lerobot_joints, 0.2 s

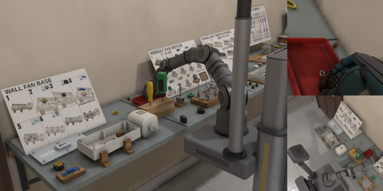R joints 31 56 29 66 0 34 -40, 650 -72 25, -3 1 -100, 93 37 -2, 34, tips 13 14 105, 18 60 105, 4 61 106. Torso joints 458. Base. Camera -618 1102 703, 70 -62 -36, -68 -73 -5
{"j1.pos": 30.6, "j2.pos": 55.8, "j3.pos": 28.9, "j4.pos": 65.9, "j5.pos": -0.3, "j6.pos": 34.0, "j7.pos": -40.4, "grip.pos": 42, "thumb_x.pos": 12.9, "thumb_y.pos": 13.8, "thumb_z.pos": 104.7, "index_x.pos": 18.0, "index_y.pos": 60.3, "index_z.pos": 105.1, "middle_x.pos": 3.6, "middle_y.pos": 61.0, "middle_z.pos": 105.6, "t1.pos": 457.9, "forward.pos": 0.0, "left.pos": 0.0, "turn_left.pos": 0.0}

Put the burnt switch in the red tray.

{"j1.pos": 30.6, "j2.pos": 56.0, "j3.pos": 28.9, "j4.pos": 66.0, "j5.pos": -0.3, "j6.pos": 33.7, "j7.pos": -40.5, "grip.pos": 45, "thumb_x.pos": 12.9, "thumb_y.pos": 13.3, "thumb_z.pos": 104.5, "index_x.pos": 17.9, "index_y.pos": 61.1, "index_z.pos": 105.0, "middle_x.pos": 3.6, "middle_y.pos": 63.0, "middle_z.pos": 105.6, "t1.pos": 457.9, "forward.pos": 0.0, "left.pos": -0.1, "turn_left.pos": 0.0}
